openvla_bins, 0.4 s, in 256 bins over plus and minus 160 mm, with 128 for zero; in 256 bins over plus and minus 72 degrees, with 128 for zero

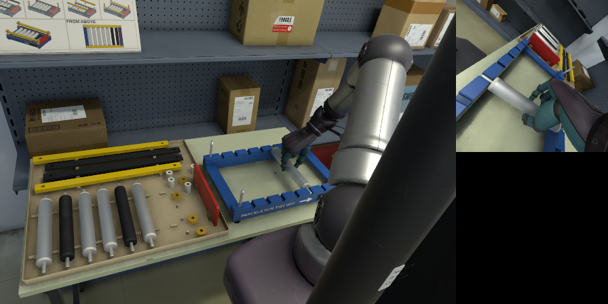R 206 46 1076, -15 77 62, -91 14 -39, 19, tips 18 24 124, 18 71 126, 6 45 63, -10 43 56, -22 42 51. Base. Camera 710, 13 -80 -59

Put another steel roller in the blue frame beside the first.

124 109 110 128 128 128 50 126 127 128 125 127 128 128 127 135 128 126 133 128 127 132 128 128 128
